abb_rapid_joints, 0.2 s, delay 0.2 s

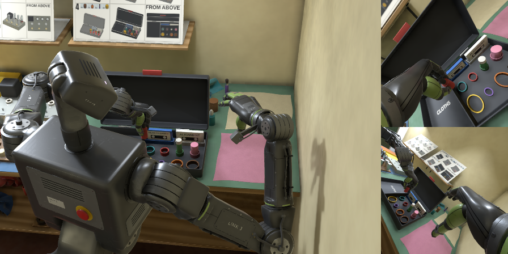R joints 21 48 23 126 98 -81 -14, 392 -246 1111, 34 43 -83, 51 66 55, 96, tips 15 -12 123, 21 106 124, 4 106 125, -13 107 122, -28 104 102. L joints 81 37 -88 126 43 -95 92, 441 98 930, 3 2 -100, -100 -9 -3, 16, tips 15 -29 124, 21 -62 126, 4 -58 125, -13 -54 122, -27 -57 109. Torso joints 401. Base. Camera -602 -618 1953, 69 35 -63, 43 -90 -4
T_ROB_R: MoveAbsJ [20.7,48.1,22.6,126.1,98.2,-80.5,-14.2], vmax, fine, tool0;
T_ROB_R: g_MoveTo 96.0;
T_ROB_R: Set_thumb [14.9,-12.0,123.1];
T_ROB_R: Set_index [21.1,105.6,124.2];
T_ROB_R: Set_middle [3.9,106.3,125.3];
T_ROB_R: Set_ring [-12.5,106.7,121.6];
T_ROB_R: Set_little [-28.2,104.4,102.2];
T_ROB_L: MoveAbsJ [80.8,36.8,-87.7,125.9,43.4,-94.6,91.6], vmax, fine, tool0;
T_ROB_L: g_MoveTo 16.1;
T_ROB_L: Set_thumb [15.4,-29.2,124.4];
T_ROB_L: Set_index [20.7,-62.3,125.7];
T_ROB_L: Set_middle [3.9,-58.2,125.4];
T_ROB_L: Set_ring [-12.6,-54.1,121.7];
T_ROB_L: Set_little [-27.2,-56.6,109.1];
Set_torso [400.5];
Set_base [0.0,0.0,0.0];

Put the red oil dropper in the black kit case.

T_ROB_R: MoveAbsJ [20.5,48.0,22.7,126.2,98.1,-80.5,-14.2], vmax, fine, tool0;
T_ROB_L: MoveAbsJ [79.1,26.2,-89.9,118.2,40.0,-95.5,94.8], vmax, fine, tool0;
T_ROB_L: g_MoveTo 0.7;
T_ROB_L: Set_thumb [16.7,-42.0,121.4];
T_ROB_L: Set_index [20.2,-52.5,122.8];
T_ROB_L: Set_middle [4.2,-53.8,123.6];
T_ROB_L: Set_ring [-12.6,-54.0,121.7];
T_ROB_L: Set_little [-27.1,-56.6,109.1];
Set_torso [401.4];
Set_base [0.0,-0.1,0.0];
